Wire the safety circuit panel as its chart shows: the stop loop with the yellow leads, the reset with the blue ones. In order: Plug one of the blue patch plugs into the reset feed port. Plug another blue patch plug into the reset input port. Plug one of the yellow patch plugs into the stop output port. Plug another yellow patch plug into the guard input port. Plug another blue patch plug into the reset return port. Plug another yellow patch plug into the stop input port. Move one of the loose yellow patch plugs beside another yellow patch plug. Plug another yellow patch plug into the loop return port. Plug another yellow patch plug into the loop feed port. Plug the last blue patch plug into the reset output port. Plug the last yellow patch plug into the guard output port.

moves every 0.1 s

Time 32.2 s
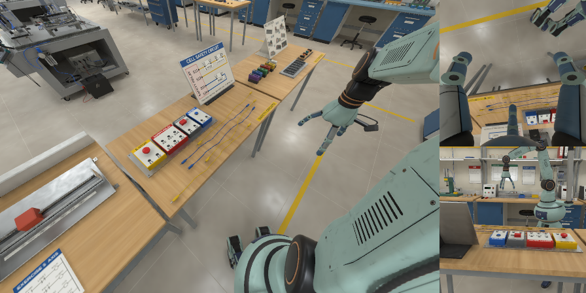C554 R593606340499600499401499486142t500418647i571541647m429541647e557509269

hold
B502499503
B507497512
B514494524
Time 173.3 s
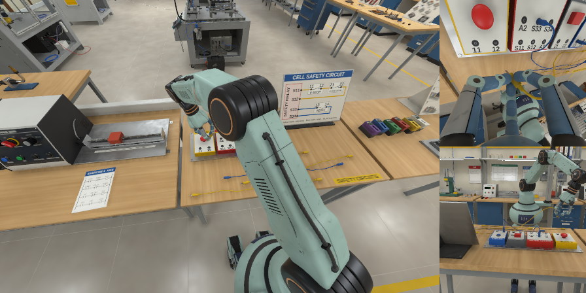C554 R485636364541590487586457473008t500489642i512503643m488503644e508548307

R492517507497488485500
R492527507497489485500
R492534507498491488500
R494536506499494491500
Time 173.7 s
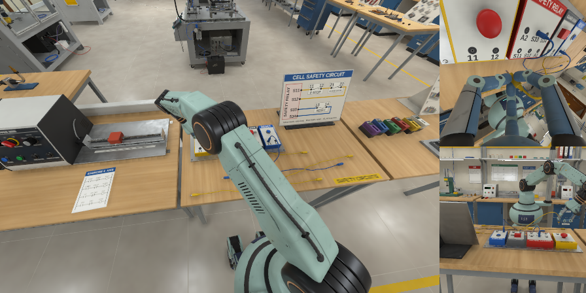C554 R482646367560579491578439488008t500489642i512503643m488503644e498566311

R496530504499496494500
R497521502500497496500
R499511501
R500503500
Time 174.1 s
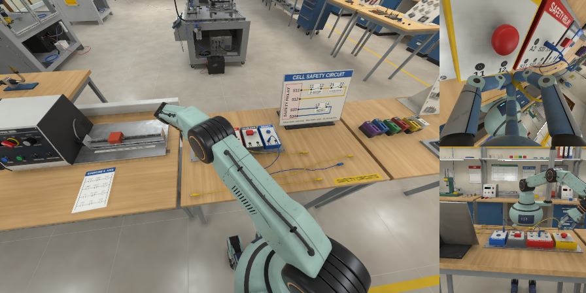C554 R481655368566575493575434492008t500489642i512503643m488503644e494577312

R500501500500500500500
hold
R500500500
hold
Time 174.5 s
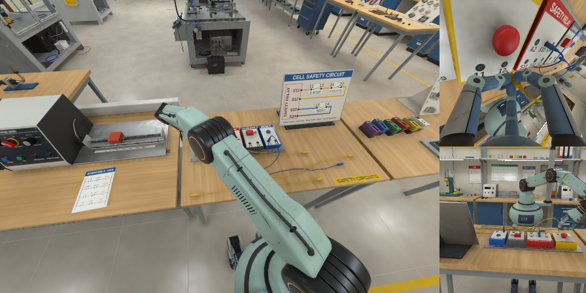C554 R481656368566575493575434492008t500489642i512503643m488503644e494577312

hold
R500503503500500499500
R500506506500500498500
R500507505500500498500
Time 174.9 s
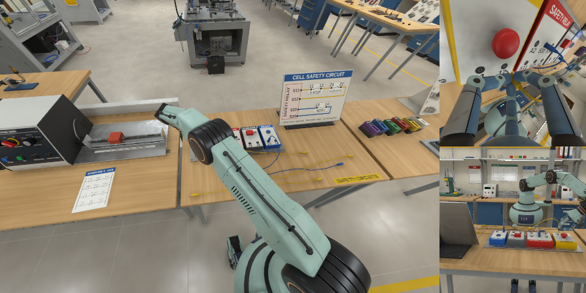C554 R481657369567574493574433492008t500489642i512503643m488503644e493580313

R500506502
R500504500
R502503498
R503503497
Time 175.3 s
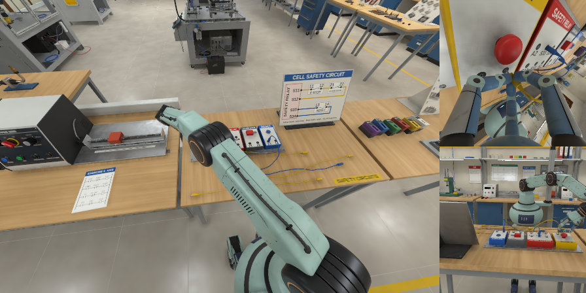C554 R482659370568573493573432492008t500489642i512503643m488503644e493582313

R503503498
R501503499
R500502500
R500502500
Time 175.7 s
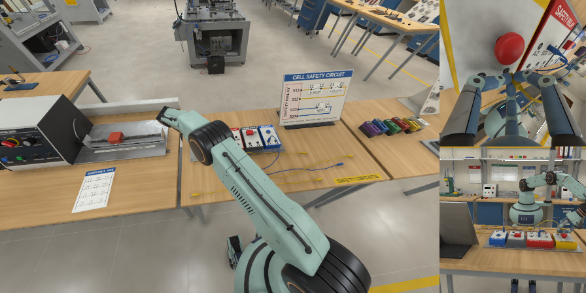C554 R482660369567573493573432492008t500489642i512503643m488503644e493581313

R500502500
R500502500
hold
hold
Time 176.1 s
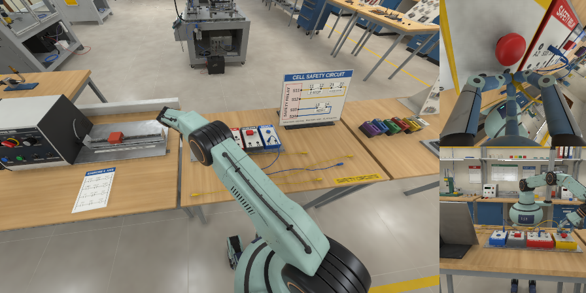C554 R482660369567574493573432492008t500489642i512504643m488504644e493582313

R500501501
Rt500504498i487496493m513496493
R499504501t500505498i486495492m514495492
R498507501t500505498m515495492
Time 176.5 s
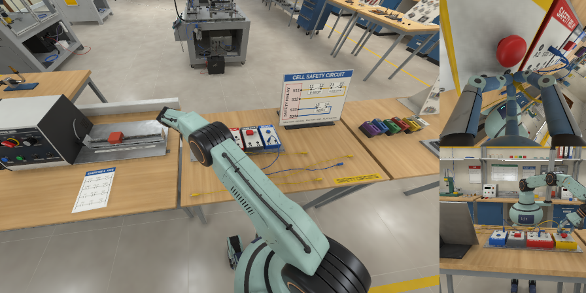C554 R482661369567574493573432492005t500492641i511503643m489503643e493583313

R498509500t500503499i486495492m515495492
R498509500
Ri486496492
R500505500m513495492
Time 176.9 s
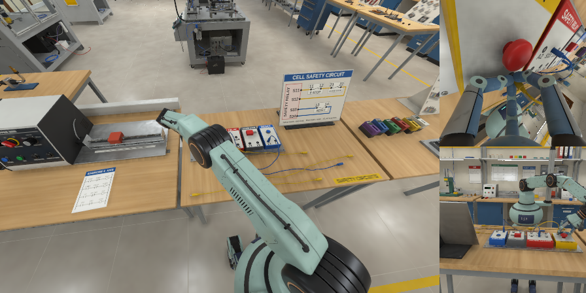C554 R481663369568573493573432492003t500494640i511503643m489503643e492585313

Rt500501499
hold
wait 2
Ri486495493
R500500500
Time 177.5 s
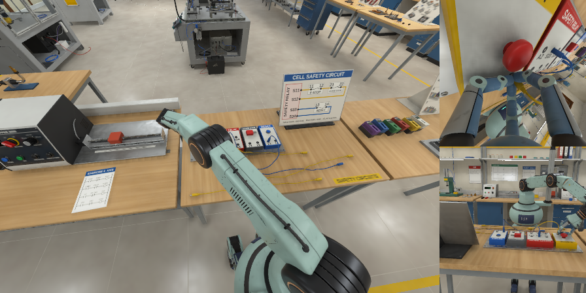C554 R481663369568573493573432492003t500494640i511503643m489503643e492585313

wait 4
Rt500498502i491499496m510498496
Rt500497502i493499497m508499497
Rt500493504i498503500m502502500
R500500500t500490505i504506503m496506503
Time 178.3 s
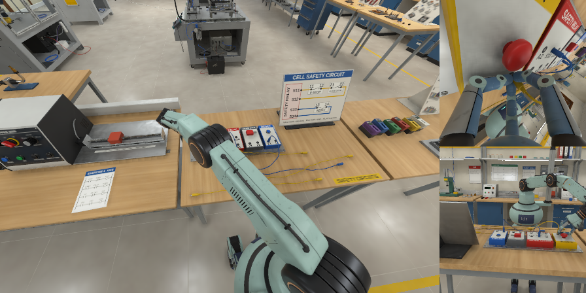C554 R481663369567573493573432492006t500490642i511503643m489503643e493585313

Rt500491504i506507503m495506503
R500499500500500503500t500490503i508507503m492507503
R500499501501500509500t500491503i505504502m495505502
R502498501502500514500t500487504i504502501m496503501
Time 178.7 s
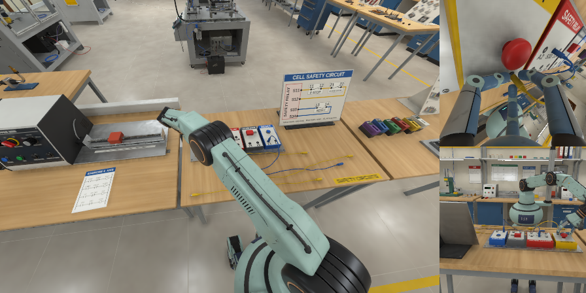C554 R481662369563577494577436492021t500485644i518510646m482510646e494580313

R503497500502500515500t500486504
R503497499501500516500t500486504i501500500m499500500
R503497500501500517500t500488504
R504497500502500517500t500489503
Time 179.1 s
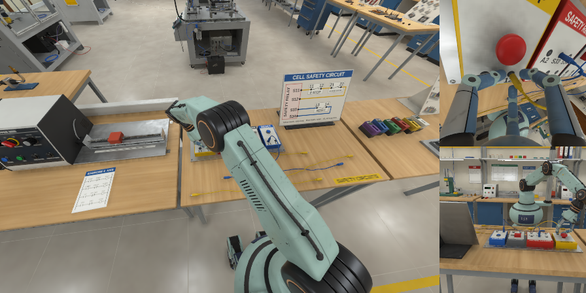C554 R482661369543590496589456490029t500477646i519511647m481511647e502563313

R504497500502500517500
R504496500502500517500t500495501
R505496500501500516500t500500501
R505496500501500515500t500507499
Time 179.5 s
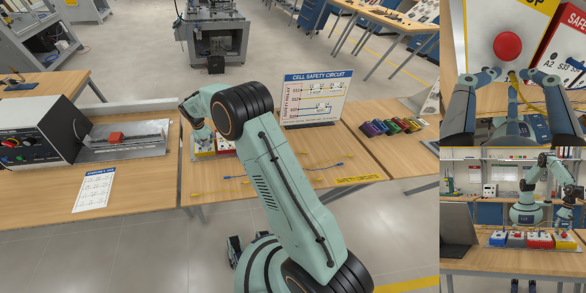C554 R483660369520598498597480489034t500470649i519511647m481511647e511550311

R504497500501500514500t500508498
R503498500501500512500
R502498500501500510500t500503499
R501499500501500506500
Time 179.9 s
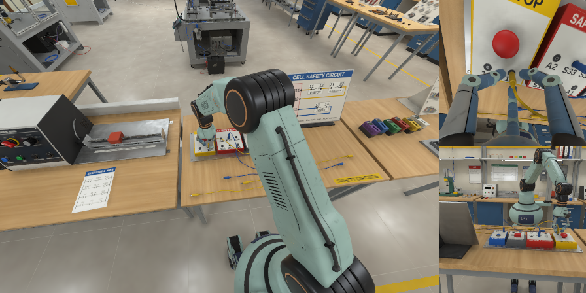C554 R484659369503600500599497489029t500477647i519511647m481511647e517544310

hold
hold
hold
R500501500
R499502500t500505500i495497500m505497500
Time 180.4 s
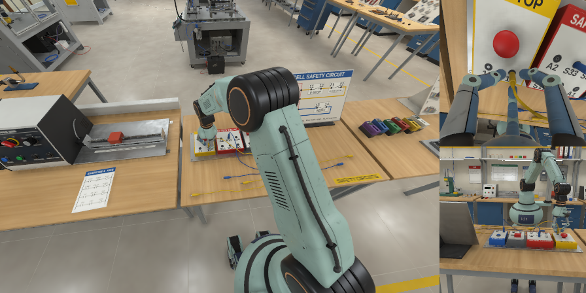C554 R484659369501600500599499489028t500478647i519511647m481511647e518543309

hold
Rt500505500i495497500m505497500
Rt500505500i495497500m505497500
Rt500505500i495497500m505497500
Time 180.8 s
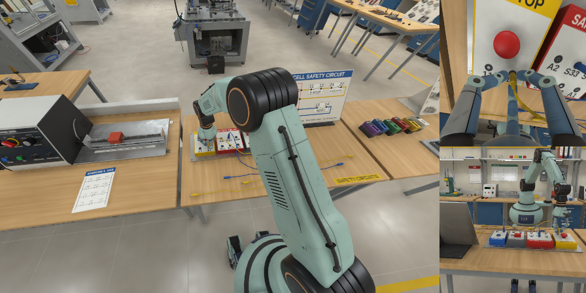C554 R484660369501600500599499489016t500484647i514508647m486508647e518544310

Rt500505500i495497500m505497500
Rt500505500i494497500
Rt500501500i497499499m503499499
Rt500510494i486492491m514492491
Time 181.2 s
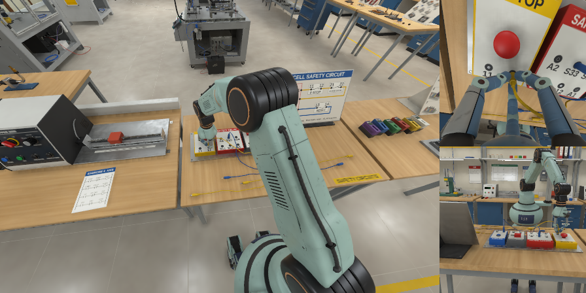C554 R484659369501600500599499489010t500488648i511506648m488507648e518544310

Rt500518489i476486482m525486482
Rt500518489
Ri477488483
R500500500i478488484m523487484
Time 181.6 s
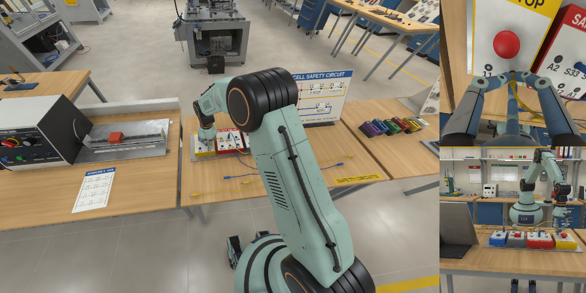C554 R484660369501600500599499489007t500489646i510505647m489506647e518544310

R500502500
R500504500
R500507500t500517490i476487483m525486482
R500509500t500519488i474486480m527484479
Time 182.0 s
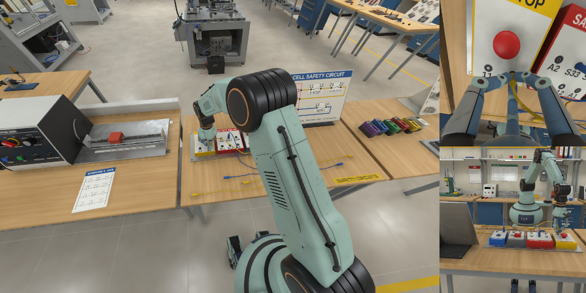C554 R483661369501600501599500489006t500489646i510505646m489506646e518544310

R500510500t500522486i471484477m530483476
R500511500t500523485i470484475m531483475
R500512500m530483476
R500512500t500522486i471484476
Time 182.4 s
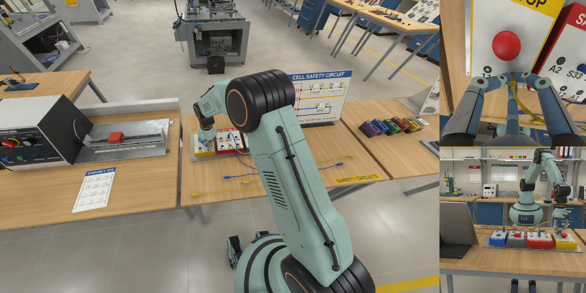C554 R483662370500600501599500489006t500490645i509505646m489506646e517545311

R500512500499500500500
hold
hold
R501508500t500512494i484491490m517490490
R501504500t500499500i499500500m501500500
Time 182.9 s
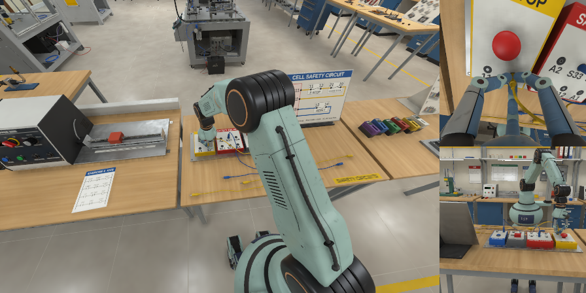C554 R483662370500600500599500489006t500490645i509505646m489506646e517545311

R500502500t500498500i502501500m498501500
R500499500t500500499i500500499m500501500
R500493500t500499500i501501500m499501500
R500487499t500496500i504502500m497502500
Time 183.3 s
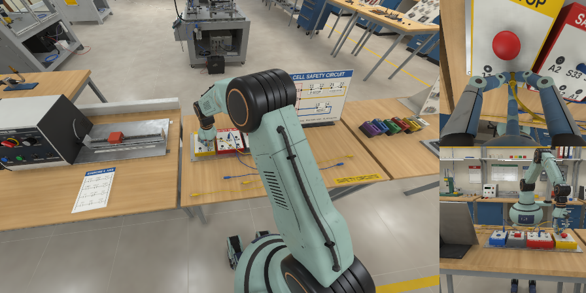C554 R484660369500600500599499489011t500487646i511506646m487508647e518544310

R500480499t500490500i509506500m493504499
R501475500500499500500i508505500
R505468500500496501500t500495501
R511463499500493502500t500498501
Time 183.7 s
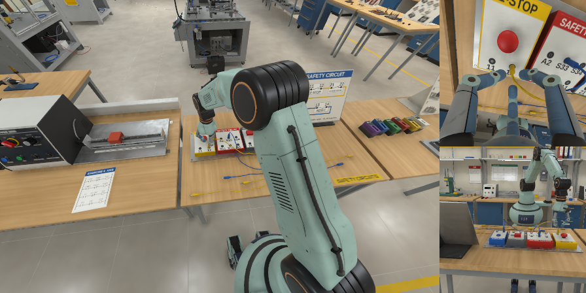C554 R485650369500600500600500492028t500478646i519511646m481511646e521538306

R521461499500486503500m499500501
R531466499499479505500t500499500i501501500m499500500
R537477499498475506500t500499500m499500500
R540489499498473506500t500498500i501501500m499501500
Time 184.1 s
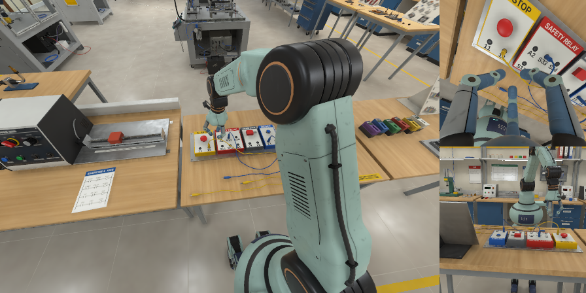C554 R496636369492600499598508520031t500477647i520512646m480511646e530529301

R540497499498472506500
R540500499497472506500t500498500i502501500m498501500
R539500499496472505500
R539501500495471505500t500498500i502501500m498501500
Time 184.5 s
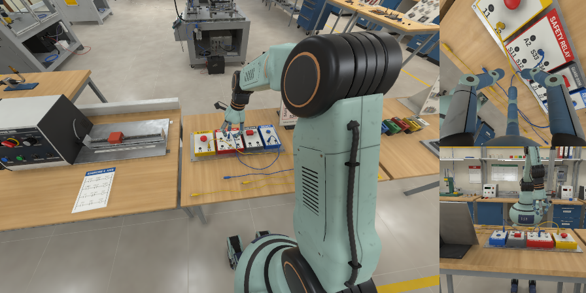C554 R513634368485598490580518557034t500475647i522513646m478512646e539528302

R540501500495471505500
R540501499494472504500t500498500i502501500m498501500
R539500499494472503500m499501500
R538501499494472502500t500498500m498501500
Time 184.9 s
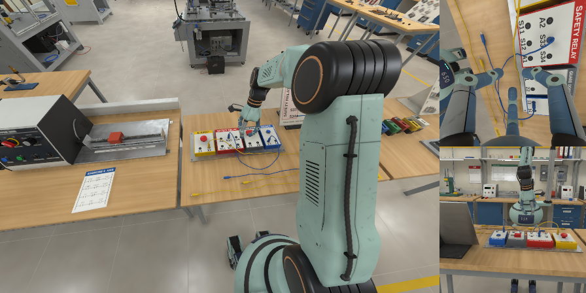C554 R530634367486596476548528583039t500473647i524514646m476513646e545532307

R538501499493472502500t500499500m499501500
R539501499492472501500t500498500i502501500m498501500
R539501499493472500500t500499500m499501500
R537500499493472500500t500498500m499501500
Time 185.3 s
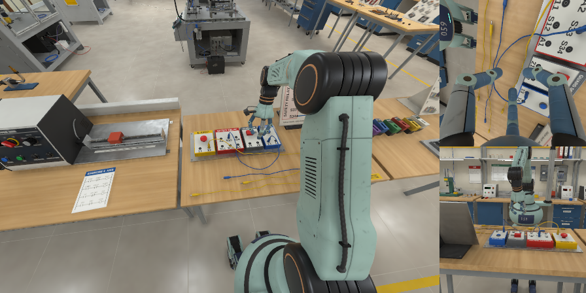C554 R547635367496592462510538592042t500471647i525515646m475514646e550538312

R537500499493472499500
R537501499493472498500t500498500i502501500m498501500
R537501499493472497500
R537501499493472497500t500498500m498501500
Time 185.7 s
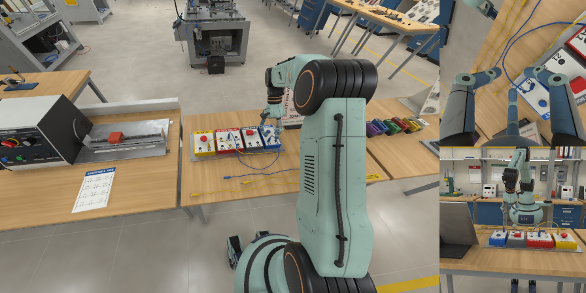C554 R564635366515588455473548584046t500469647i527516646m473515646e552542316

R537500498493471496500t500499500
R537500498494471495500t500498500i502501500m498501500
R537500498495472494500t500499500
R537500498495472494500t500498500
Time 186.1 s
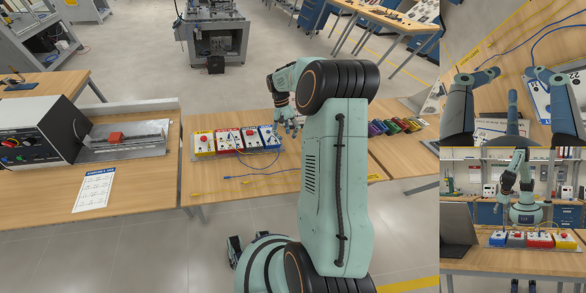C554 R582635365538582458445557561050t500467647i528516646m472516647e553541315

R537500498496471494500t500499500
R537501498496471493500t500498500i501501500m499501500
R537504497497471493500t500499500
R537510497498471493500t500499500i502501500m498501500
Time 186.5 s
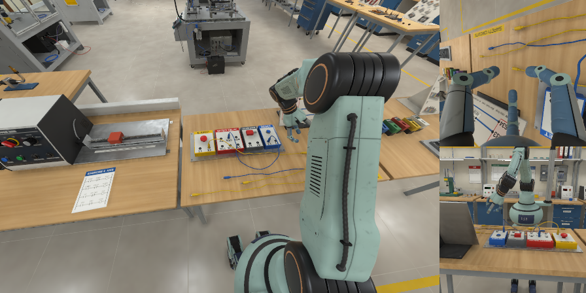C554 R599635365559576473430565530053t500465647i529517647m471517647e555537311

R537521497499472493500t500499500
R533533497500475493500i501500500
R525543498500479495500
R518547498500484497500
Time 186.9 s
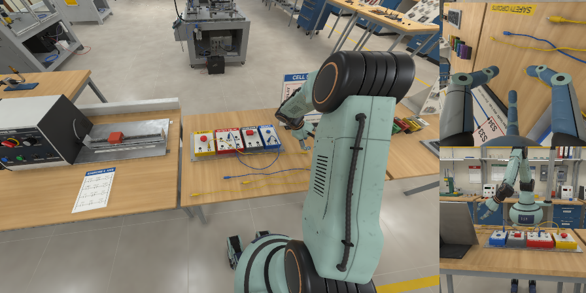C554 R614648364572569496431572503055t500465647i531518647m469518647e559538312

R513545499501489498500
R509539499501492498500
R506530499501494499500
R503521499501496499500
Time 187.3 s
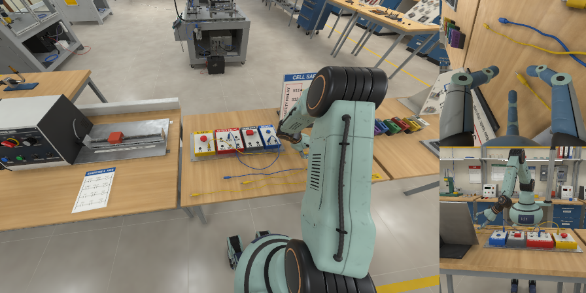C554 R619664364574567505433574494055t500465647i531518647m469518647e562547318

R501511499
R500504500
hold
hold
Rt500506500i495497500m505497500
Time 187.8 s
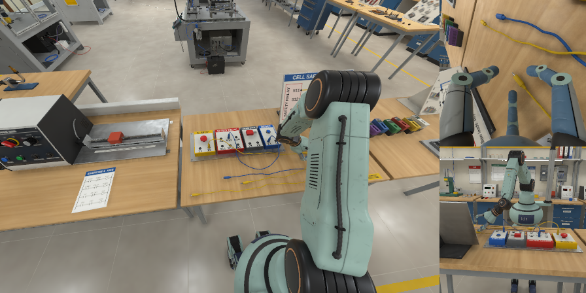C554 R619667364574567507434575493055t500465647i531518647m469518647e563549320

R500502501t500512500i490494500m510494500
R501503503500501500500t500512500i490494500m510494500
R502504504500502500500t500502499i497499499m503499499
R502504504500502500500t500506498i493496497m507496497
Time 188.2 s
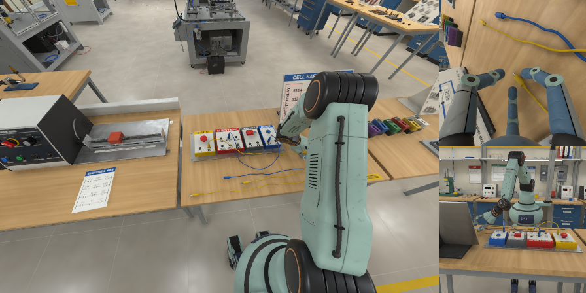C554 R619668365574567506434575494034t500476647i522512646m478513647e563550321

R502505503t500502499i498499499m502499499
R501504503t500507499i493496498m507496498
R501504502t500508498i490494497m510494497
R501505502t500509496i489494495m511493495
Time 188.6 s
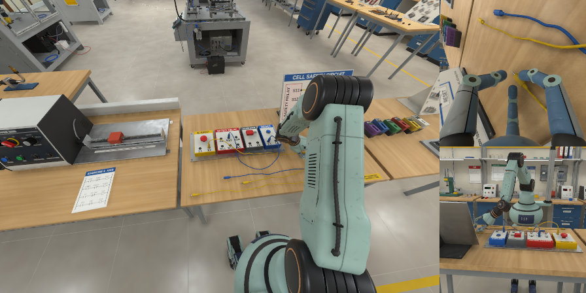C554 R620670366574567505434575495021t500481645i516509644m484509644e563552322

R501506502t500498501i503502502m497501502
R501505502t500494503i507504504m493504504
R501505501
R501505501
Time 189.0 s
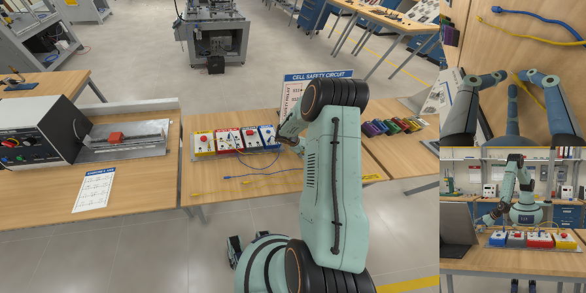C554 R621672367574567505434575495025t500480646i517510646m482510646e564555323

R501505502
R501505502
R501505502
R500499500
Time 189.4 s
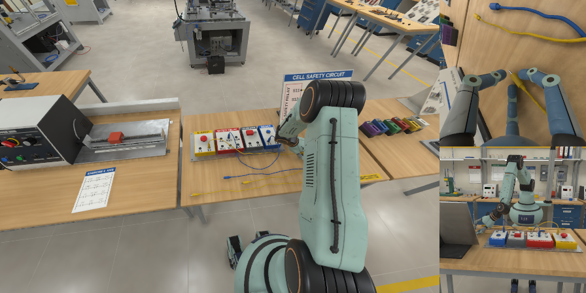C554 R621674368575566505434575495025t500479647i519509646m482509646e564556324

hold
Rm499502501
hold
hold
hold
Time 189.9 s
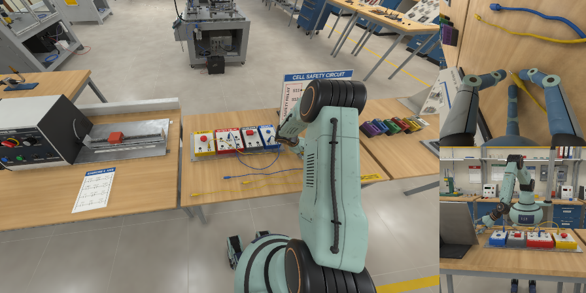C554 R621674368574567505434575495027t500479647i518510646m481511647e564556324

R500503499t500501500i499499500m502499500
R500506499t500505499i494497498m506497498
R500507500t500508497i490495496m510495496
R501507500t500507497m509497496
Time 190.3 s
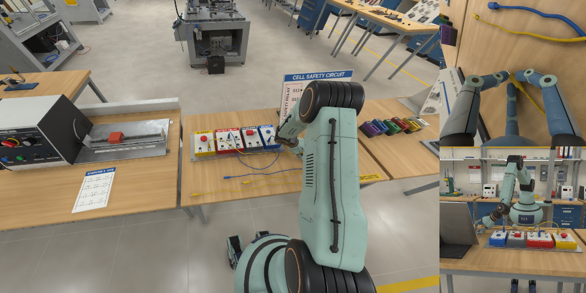C554 R621675368575566505434575495012t500485645i513504644m487504644e564557324

R501506500t500508497i490497496m510497496
Rt500503499i495501499m506501499
Rt500504498i492500497m509500497
Ri491500497
R501503500
R501502500t500503499
R501496500
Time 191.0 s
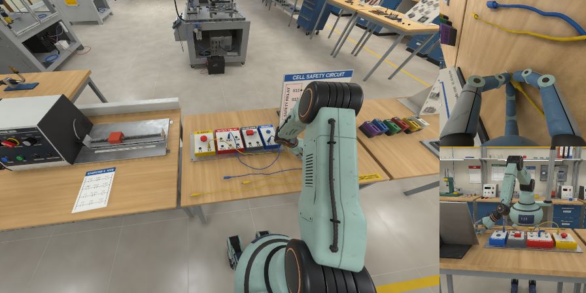C554 R621676368575566505434575495008t500488643i512502643m488502643e564557325

R501490500
R500486500i491499496m509499496
R500487500m510498495
R500487500t500500499i490498495
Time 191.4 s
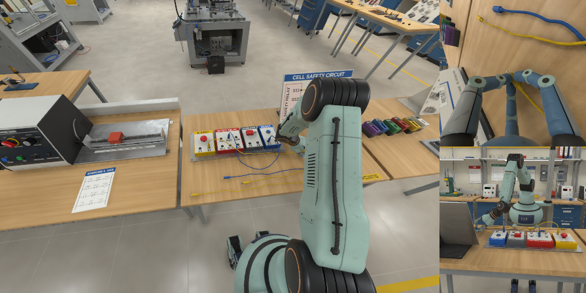C554 R621671368574567505434575495007t500490643i512503644m488503644e564553322

R500487500500501500500t500499500
R500491500
Rt500502500i492499496m509499496
hold
